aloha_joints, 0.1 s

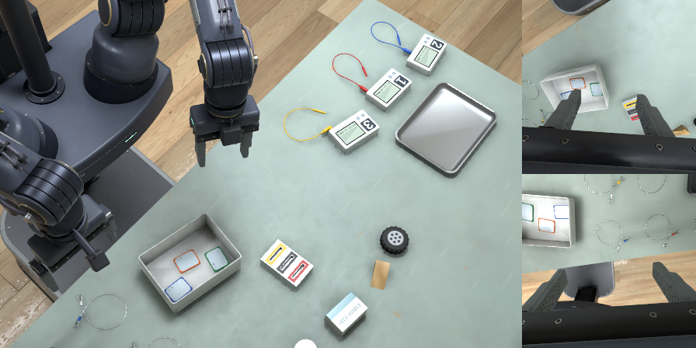R joints 0 13 11 93 -22 80 15, 431 -234 241, 0 0 -100, 0 -100 0, 110. L joints -21 22 5 95 -16 67 3, 444 77 212, 6 -12 -99, 48 87 -8, 70. Torso joints 460. Camera 920 -388 1292, -32 39 -87, 73 68 3
[-0.360, 0.379, 0.084, 1.652, -0.285, 1.163, 0.044, 0.64, 0.001, 0.218, 0.185, 1.618, -0.390, 1.390, 0.268, 1.00, 0.460]

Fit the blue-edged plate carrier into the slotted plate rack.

[-0.343, 0.436, 0.124, 1.648, -0.275, 1.088, -0.079, 0.56, 0.001, 0.218, 0.185, 1.618, -0.390, 1.390, 0.268, 1.00, 0.460]
